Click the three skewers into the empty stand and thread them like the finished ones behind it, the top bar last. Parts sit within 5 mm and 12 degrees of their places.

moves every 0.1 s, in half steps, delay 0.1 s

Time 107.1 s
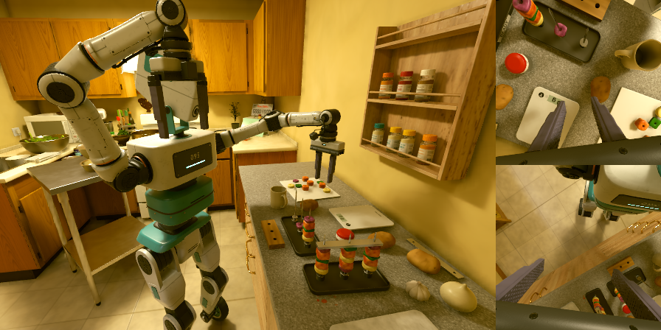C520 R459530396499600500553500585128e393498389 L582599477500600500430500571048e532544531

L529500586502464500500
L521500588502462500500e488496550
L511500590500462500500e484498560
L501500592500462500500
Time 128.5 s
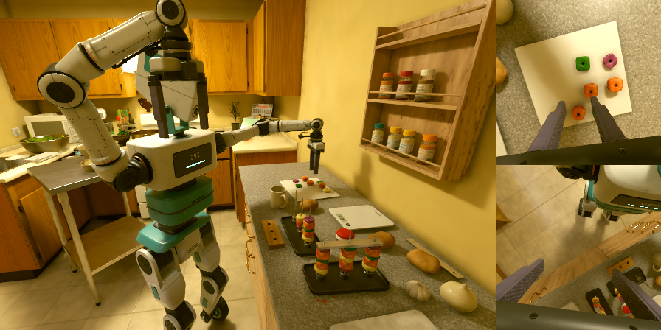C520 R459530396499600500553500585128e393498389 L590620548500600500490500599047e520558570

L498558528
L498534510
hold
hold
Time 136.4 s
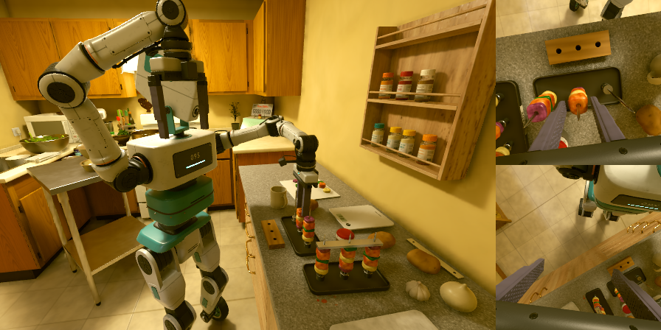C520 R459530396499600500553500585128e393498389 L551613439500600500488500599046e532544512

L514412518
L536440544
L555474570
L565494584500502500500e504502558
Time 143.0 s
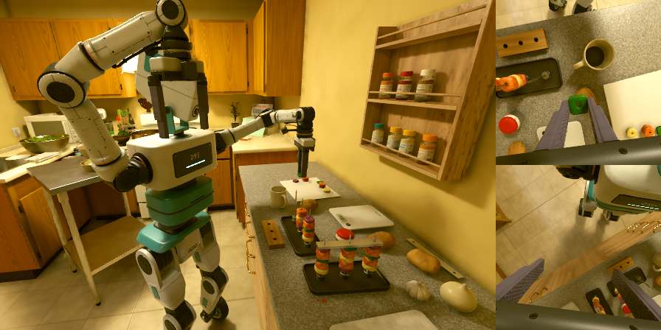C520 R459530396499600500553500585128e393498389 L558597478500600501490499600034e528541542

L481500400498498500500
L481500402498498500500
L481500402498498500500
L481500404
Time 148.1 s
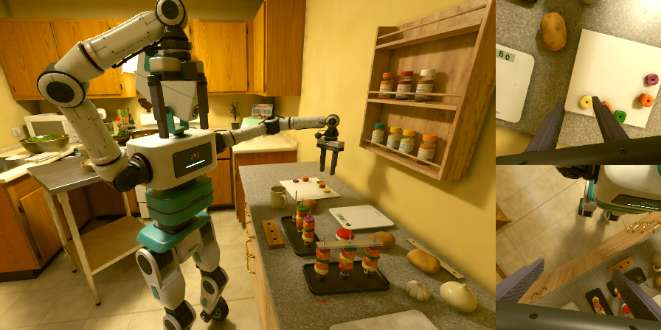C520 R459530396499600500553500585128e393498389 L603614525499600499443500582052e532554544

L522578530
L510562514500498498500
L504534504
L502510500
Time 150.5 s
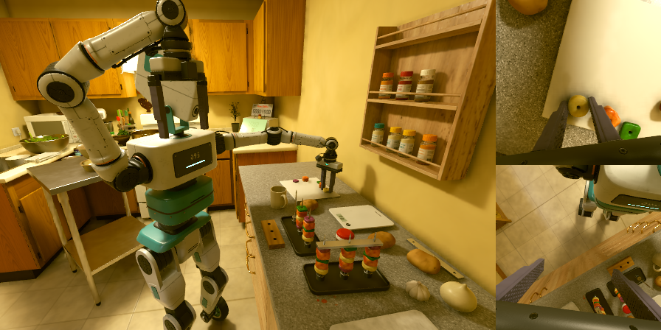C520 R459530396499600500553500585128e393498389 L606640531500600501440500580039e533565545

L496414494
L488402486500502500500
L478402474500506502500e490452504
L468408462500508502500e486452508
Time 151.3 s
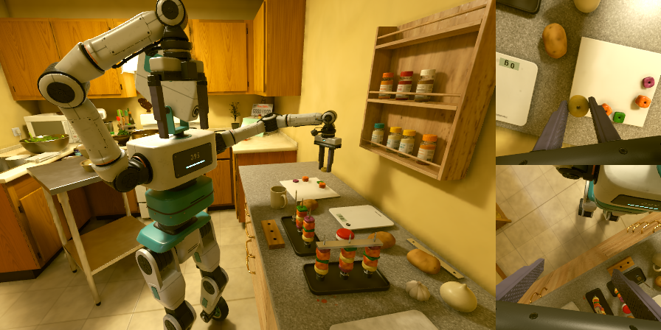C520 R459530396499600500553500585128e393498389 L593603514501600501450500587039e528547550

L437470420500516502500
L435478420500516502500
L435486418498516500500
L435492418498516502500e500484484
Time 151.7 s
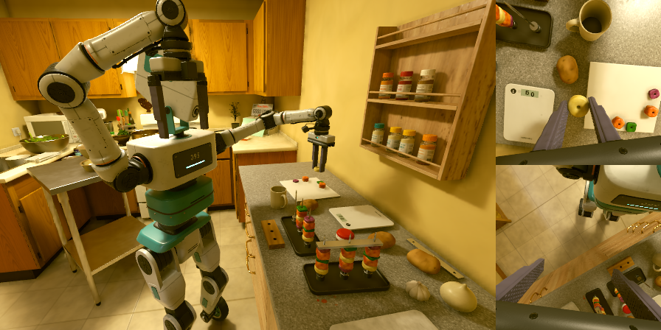C520 R459530396499600500553500585128e393498389 L579598496501600501461500592039e527545550

L435496418500516502500
L433498417500518502500
L433500417498518502500
L435500418498516502500
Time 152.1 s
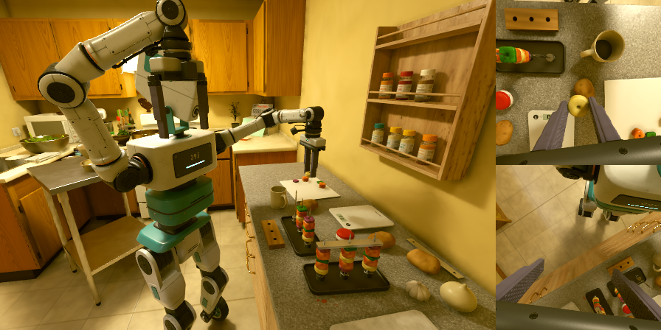C520 R459530396499600500553500585128e393498389 L564597478500600501474499596039e529541543

L435500418498516500500e504482454
L435502420500516500500e502480450
L445504432500514500500e502486456
L458506450498512502500
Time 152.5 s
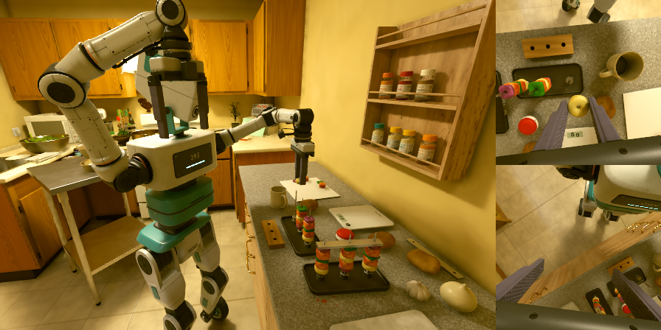C520 R459530396499600500553500585128e393498389 L550597461501600501485499599039e529538532

L480504474
L494502492
hold
hold
L502510502
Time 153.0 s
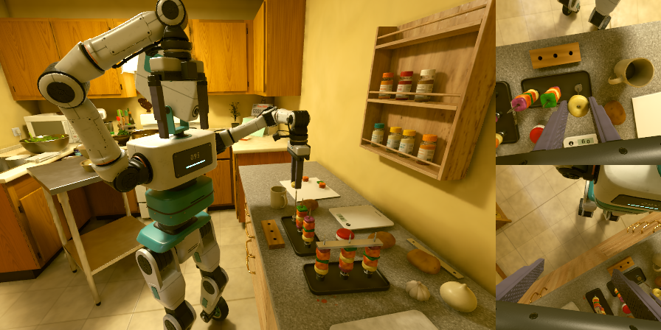C520 R459530396499600500553500585128e393498389 L547598457500600500488500599039e530538530

L504522502
L504526500
L502530500
L500542500
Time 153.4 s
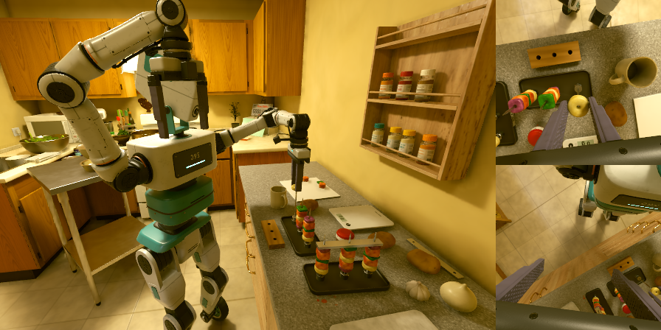C520 R459530396499600500553500585128e393498389 L548603458500600500488500599039e531540531

L500556500
L500574500
L500586500e510530500
L500588500e508528498
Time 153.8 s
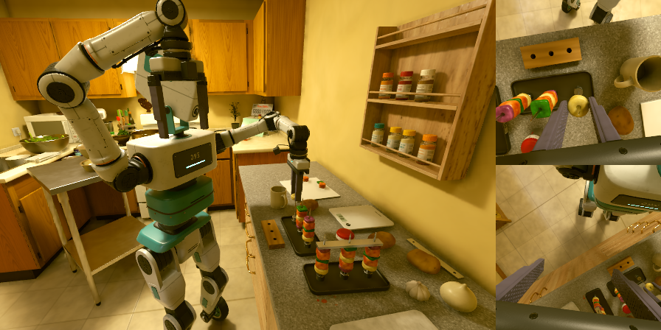C520 R459530396499600500553500585128e393498389 L548614458500600500488500599039e532545531

L500578500
L500558500
L500538500
L500518500
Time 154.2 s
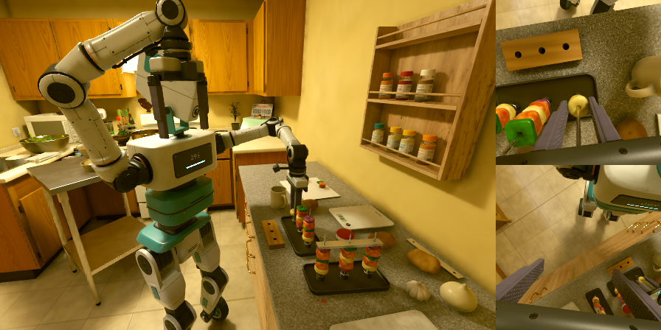C520 R459530396499600500553500585128e393498389 L548632458500600500488500599039e534551530

hold
hold
L500500500500500500511
hold
hold
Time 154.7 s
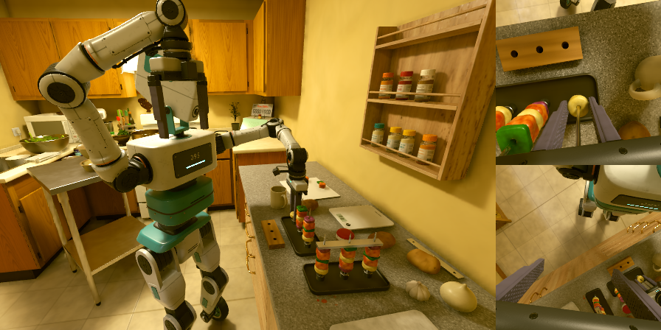C520 R459530396499600500553500585128e393498389 L548634458500600500488500599039e534552530

hold
hold
hold
L500468500
L500434500
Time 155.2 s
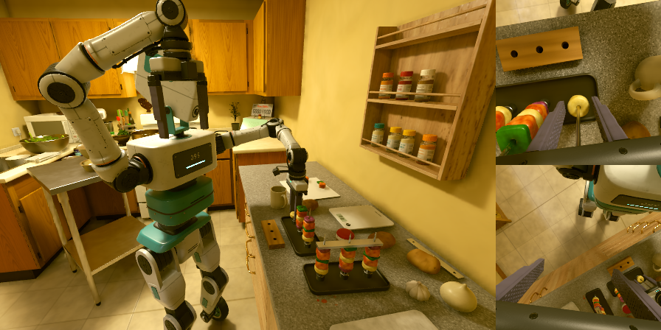C520 R459530396499600500553500585128e393498389 L547633458500600500488500599050e534551530

L500408500
L500398500e488458500
L504394504e486456502
L510402514500496500497e486462506
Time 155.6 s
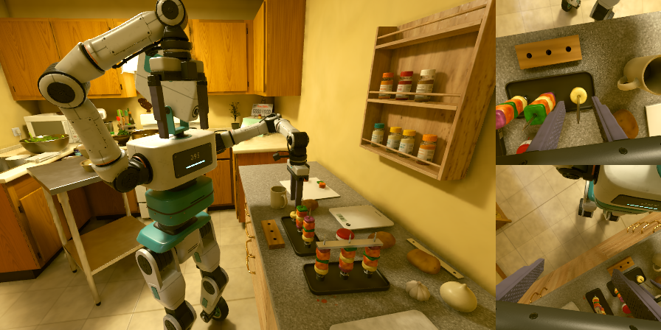C520 R459530396499600500553500585128e393498389 L548612458500600500488500599050e531542531

L528432544500482500500e488480530
L547466574500470500500e490496552
L557488588500464500500
L557498592502464500500
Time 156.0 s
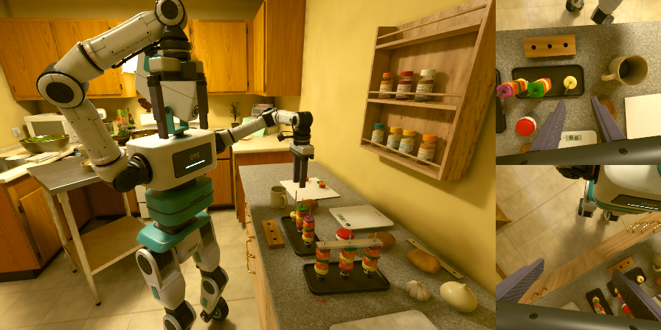C520 R459530396499600500553500585128e393498389 L555599469500600499472501596047e529540541

L555502592502464500500
L553500592500464500500
L551500596500462500500
L547500598502462500500e482510546
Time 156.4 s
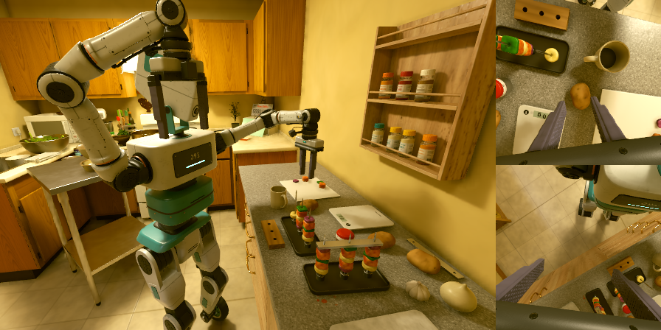C520 R459530396499600500553500585128e393498389 L567599490500600499446501584047e526545554

L543500598502464500500e480506542
L539500598502464500500
L537500600502462498500
L533500602502462498500
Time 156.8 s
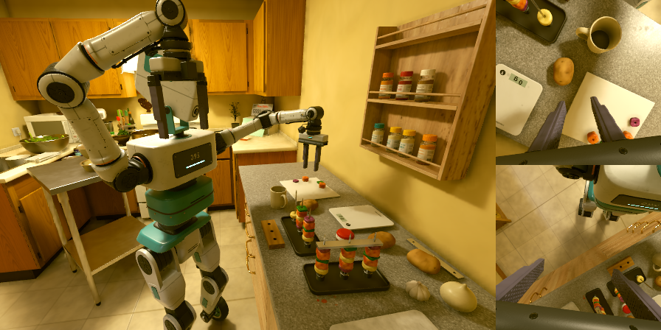C520 R459530396499600500553500585128e393498389 L576599509499600500427500568047e523547560

L527500604500464500500
L523500606500464500500
L519500606502464500500
L515502606502464500500
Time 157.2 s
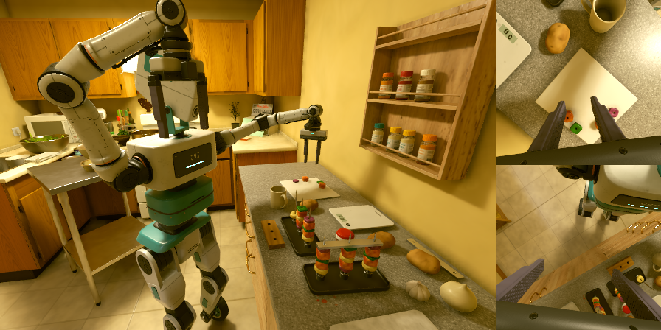C520 R459530396499600500553500585128e393498389 L583599536500600499409500541047e518552570

L511512604502464498500
L509526600502466498500
L507548590502470500500
L507570576502476500500
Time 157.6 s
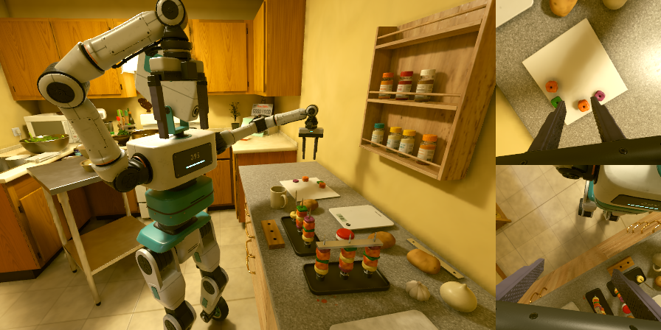C520 R459530396499600500553500585128e393498389 L585603558500600499401500515047e514557576

L506590554502482500500
L504596534500488500500
L502586518500494498500
L500566508500498498500
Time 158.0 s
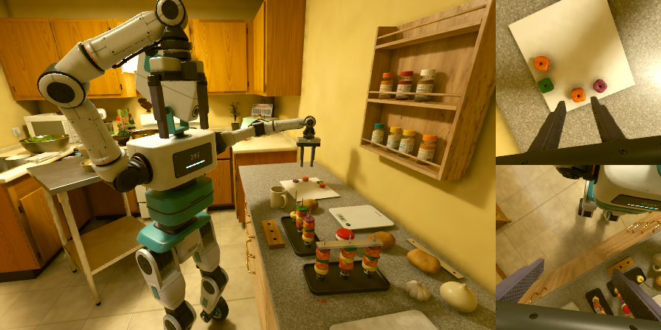C520 R459530396499600500553500585128e393498389 L586623569499600500400499503047e512563579

L500536500
hold
hold
hold
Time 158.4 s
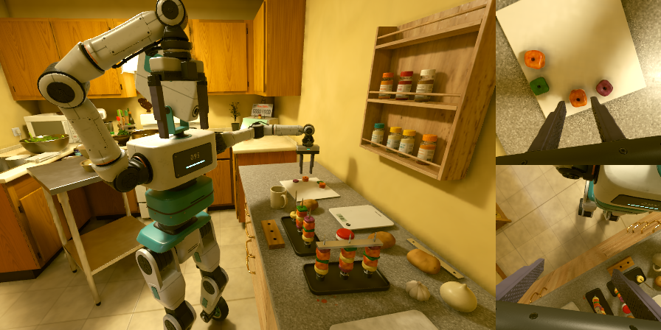C520 R459530396499600500553500585128e393498389 L586630570500600500400500503047e512564579

L500500500
L500504500500498500500
L502524500500492500500
L502544498500488500500
L500548498500492502500
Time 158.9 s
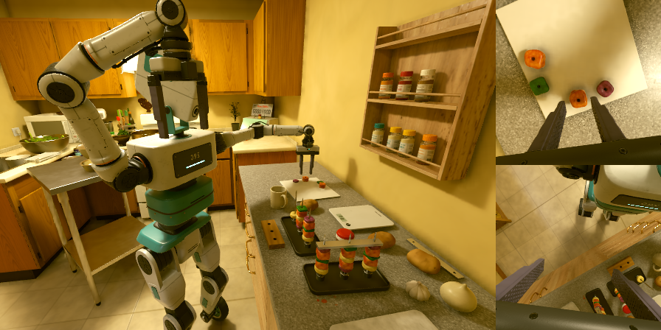C520 R459530396499600500553500585128e393498389 L586633570500600500400500499047e512565579

L500538500500496500497
L500522500
L500510500
hold
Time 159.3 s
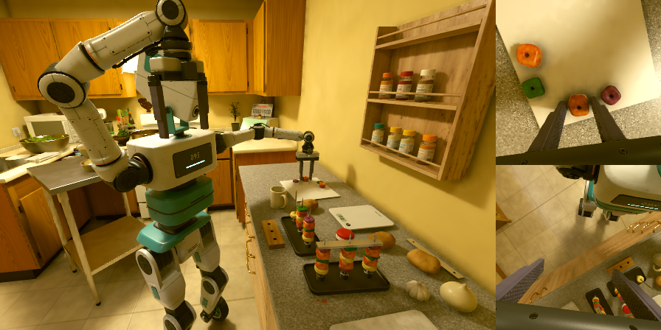C520 R459530396499600500553500585128e393498389 L586640569500600500400500496045e512566579

L500500500500500500497
hold
L500500500500500500497
hold
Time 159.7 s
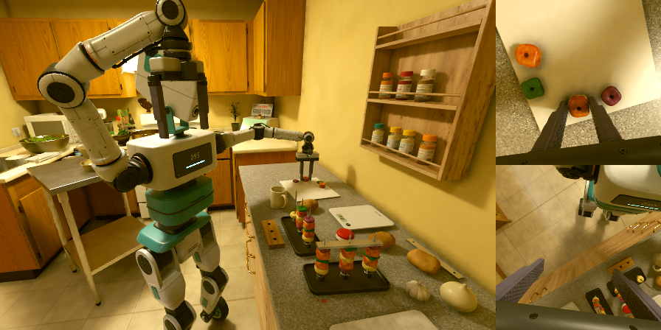C520 R459530396499600500553500585128e393498389 L586641569500600500400500496038e512566579

L500500500500500500497
hold
L500500500500500500497
hold
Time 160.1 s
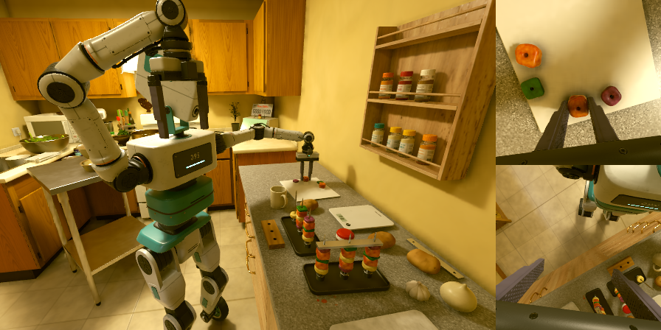C520 R459530396499600500553500585128e393498389 L586641569500600500400500496036e512566579

L500494500
L500468500
L500438498
L496412490500504500500
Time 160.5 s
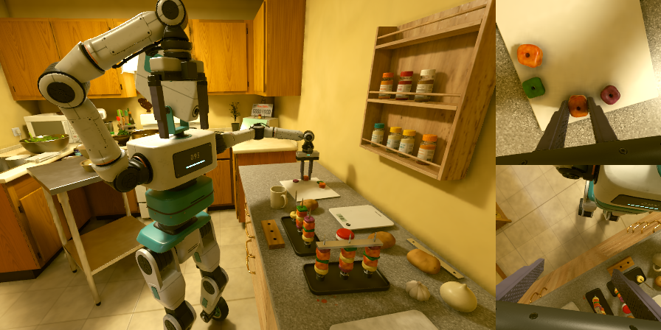C520 R459530396499600500553500585128e393498389 L587636569500600500400500496034e512565579

L492400480500508500500
L488404462500514500500
L482414444500522502500e506472490
L475426428502528502500
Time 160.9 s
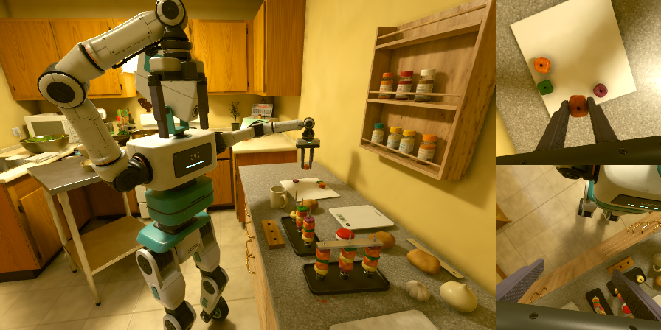C520 R459530396499600500553500585128e393498389 L584615563500600500400500504034e512561578

L471438418500532500500
L469452412500534502500
L469462406500536502500
L467472402500536502500
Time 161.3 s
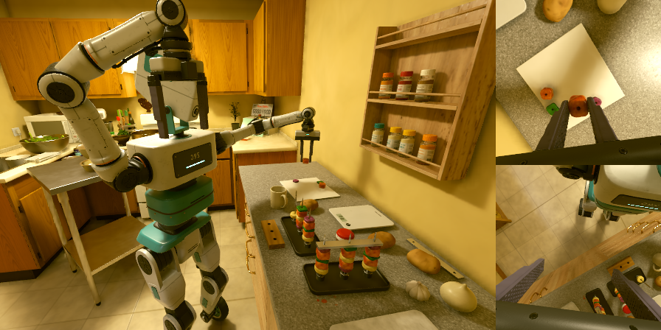C520 R459530396499600500553500585128e393498389 L578602544500600501404500529034e514557576

L465478402498536502500
L467484402498538500500
L467488402498538500500e518474470
L467492402500536502500e520472464
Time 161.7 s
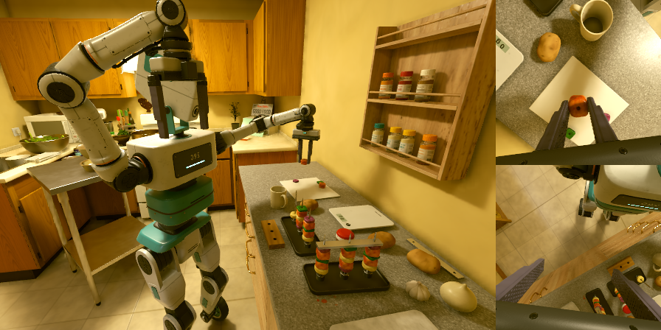C520 R459530396499600500553500585128e393498389 L570597523500600501417500555034e518552570

L467494402500536502500e522472458
L467498404498538500500
L467498404498538500500
L467500404498536502500
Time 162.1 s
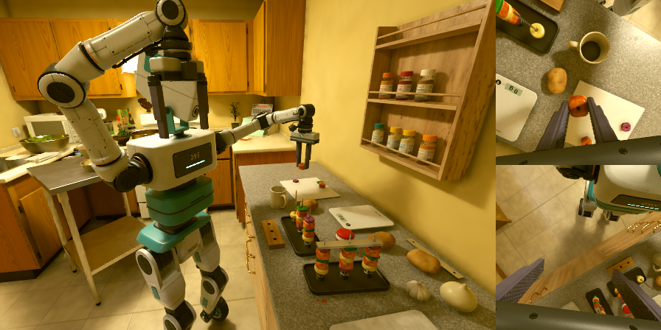C520 R459530396499600500553500585128e393498389 L563596501500600501436499577034e523546560

L467500402498536500500
L467500402498538500500e520476436
L467500402500538500500e519478430
L467500404500536500500e517482426
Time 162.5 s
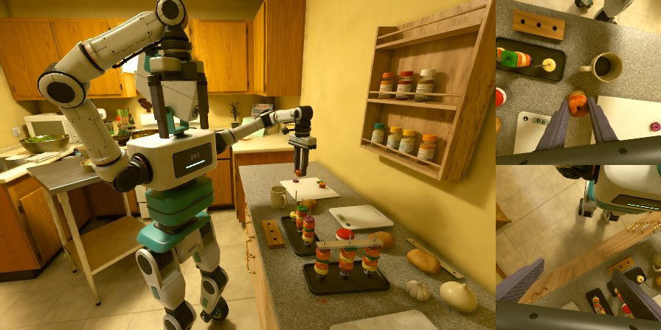C520 R459530396499600500553501585128e393498389 L555596479500600501460499592034e528542545

L467500406498536500500e513484428
L473502420498530500500
L480506440498522500500
L490506468498512500500
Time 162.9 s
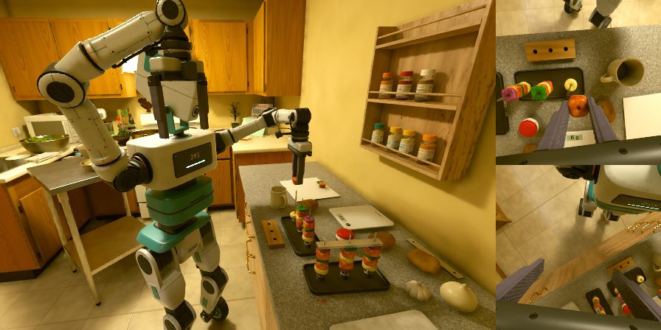C520 R459530396499600500553500585128e393498389 L548597460500600501484499599034e530539531

hold
hold
hold
hold
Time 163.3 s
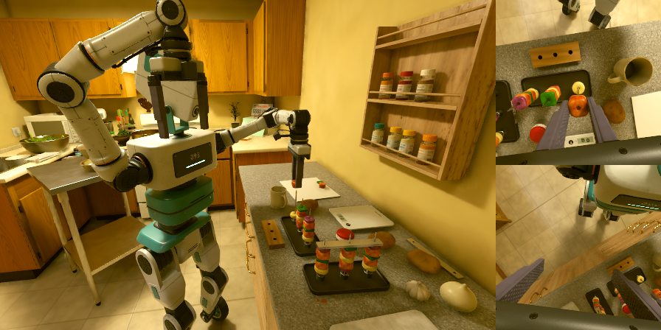C520 R459530396499600500553500585128e393498389 L548597458500600500488500599034e530539530

hold
L500512500500502502500
L500524500
L502530500
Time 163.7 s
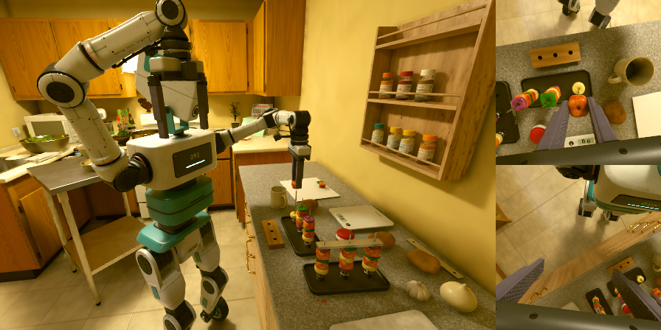C520 R459530396499600500553500585128e393498389 L548600458499600500488500599034e531541530

L500536500
L500556500
L500578500
L500590500e508528502
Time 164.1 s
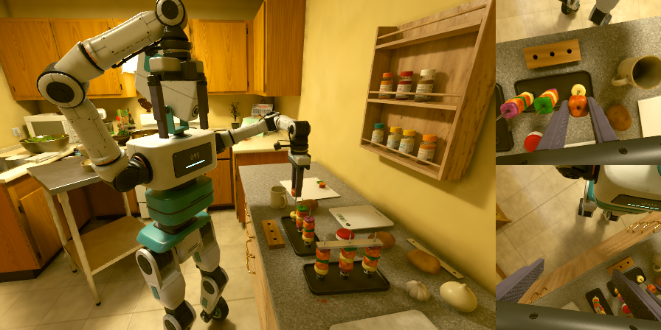C520 R459530396499600500553500585128e393498389 L548612458499600500488500599034e533546531

L500590500
L500568500
L500544500
L500522500
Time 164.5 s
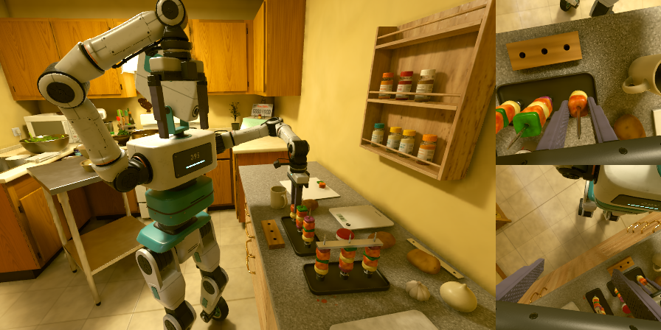C520 R459530396499600500553500585128e393498389 L548628457499600500488500599034e534551531

hold
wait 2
L500498500500500500512
hold
hold
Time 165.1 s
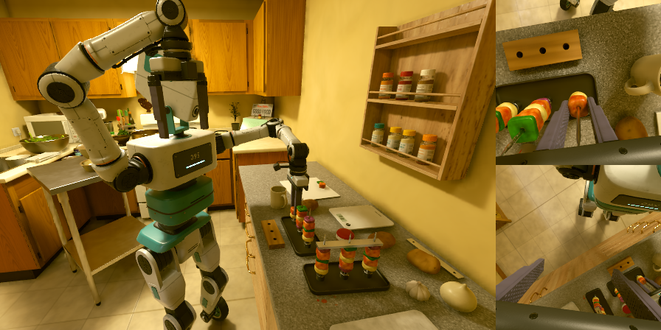C520 R459530396499600500553500585128e393498389 L548629458499600500488500599034e534552531

L500500500
hold
hold
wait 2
L500468500
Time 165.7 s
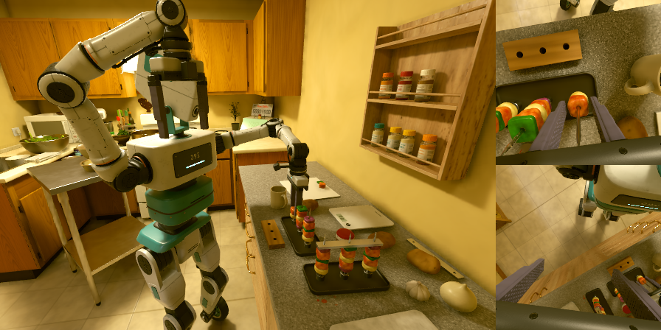C520 R459530396499600500553500585128e393498389 L548629458500600500488500599046e534552531

L500434500
L500408500
L502400502
L518414518500500498500e488464508
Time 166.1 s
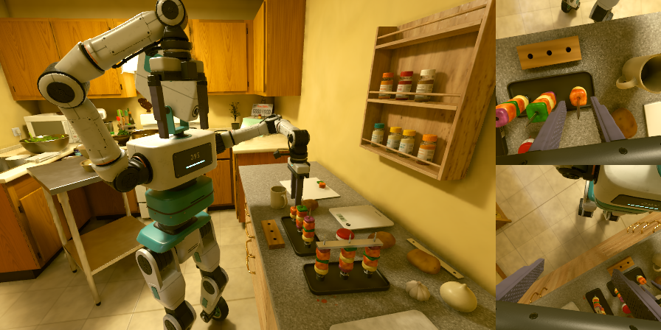C520 R459530396499600500553500585128e393498389 L548613458500600500488500599046e533547531

L538438538502498496500
L558474558502496496500
L571508573502496494500
L575524579502498494500
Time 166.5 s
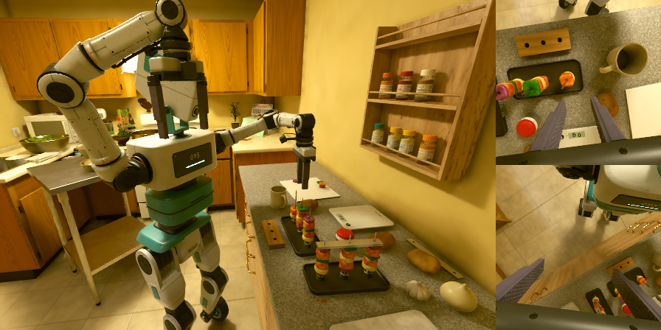C520 R459530396499600500553500585128e393498389 L560603470503600501486500599046e531544539

L573526579500498494500
L569526579500498492500e492516546
L569528583502496492500
L567526585502496492500
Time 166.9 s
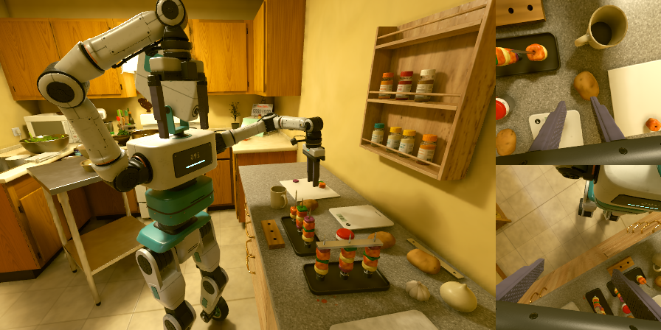C520 R459530396499600500553500585128e393498389 L576609487508600501484500599046e529548549

L563528586502496492500
L559526588502496492500
L555526590502498492500
L551526592502498492500
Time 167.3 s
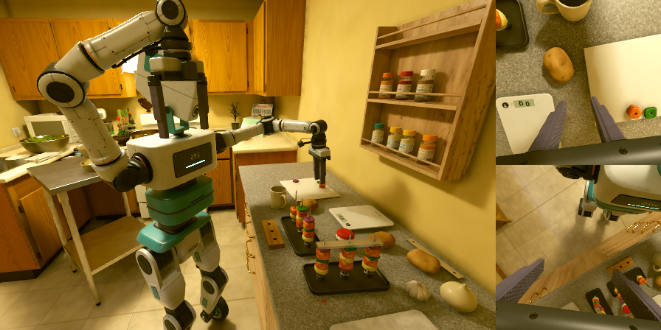C520 R459530396499600500553500585128e393498389 L589615507513599502482500598046e526554558

L549526594502496492500
L545526594502496492500e486514530
L539526596502496494500e482510530
L535524600502496494500
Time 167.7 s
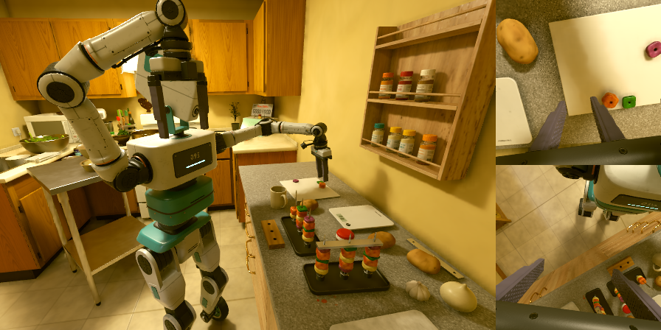C520 R459530396499600500553500585128e393498389 L599621528518598504479500598046e523557565

L531524602502498492500
L529526602502498492500
L529526598502496492500
L525520584502496494500
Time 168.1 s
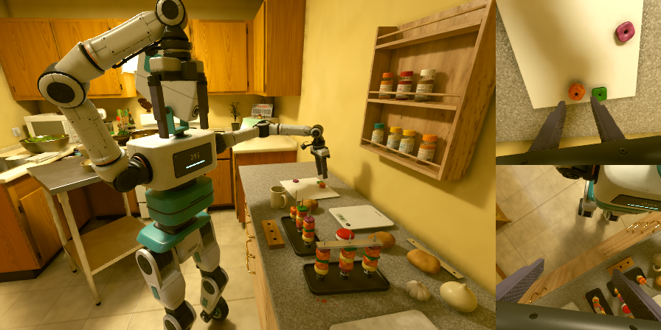C520 R459530396499600500553500585128e393498389 L606627551523597505477500597046e519561571

L520516564502498496500
L512508534
hold
L500500500
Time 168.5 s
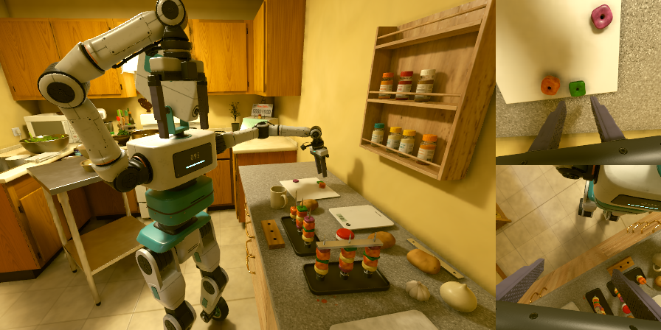C520 R459530396499600500553500585128e393498389 L609629560524597506476500597046e519563572

L500500500
L500504500
L498528500500498498500
L496552500500496498500
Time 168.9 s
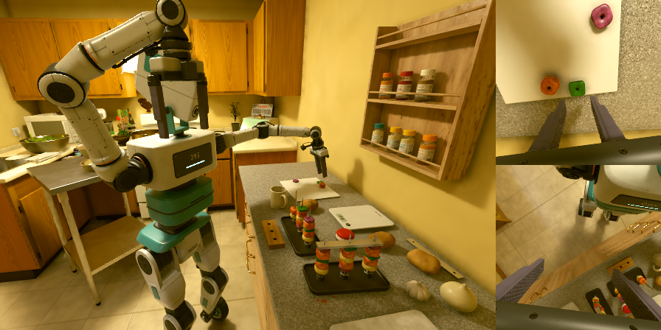C520 R459530396499600500553500585128e393498389 L609632560525597506476500597046e518563572

L496554502
L500542500500500500497
L500524500
L500510498
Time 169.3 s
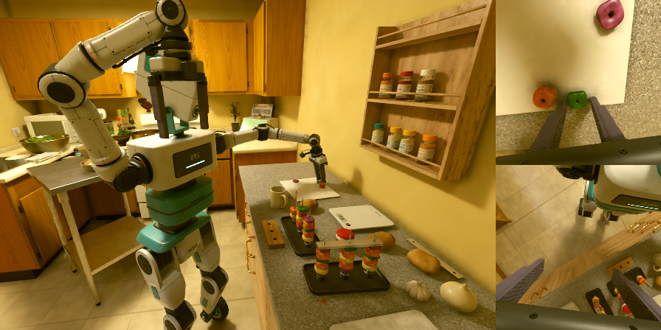C520 R459530396499600500553500585128e393498389 L608641560525597507475500597046e519565572

hold
L500500500500500500497
hold
L500500500500500500497
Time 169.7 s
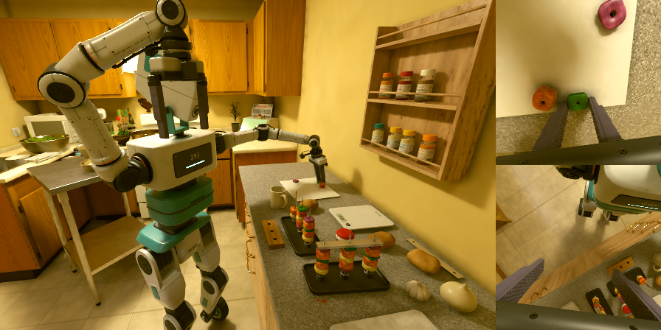C520 R459530396499600500553500585128e393498389 L608641560525597507475500597041e519566572

hold
L500500500500500500497
hold
L500500500500500500497
